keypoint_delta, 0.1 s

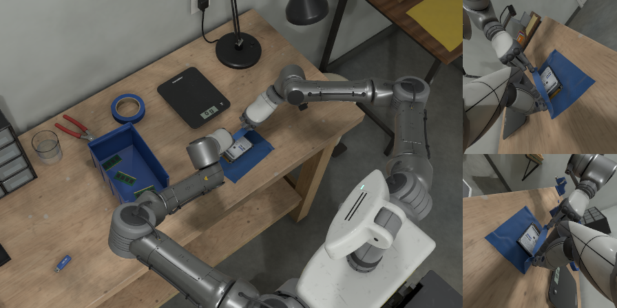R 138 1537 1026, -28 93 21, -68 -4 -73, 0, tips 17 41 136, 18 55 136, 7 49 67, -11 46 60. L 33 1537 927, -23 94 27, -71 3 -71, 0, tips 17 -43 135, 18 -56 136, 7 -48 68, -11 -46 60. Base. Camera 1586, 5 86 51, 100 -5 0

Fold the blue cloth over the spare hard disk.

R521510484490494514484494507t503525491i503479491m500500500r500500500 L517510483488493512488493512t503473488i505526488m500500500r500501500
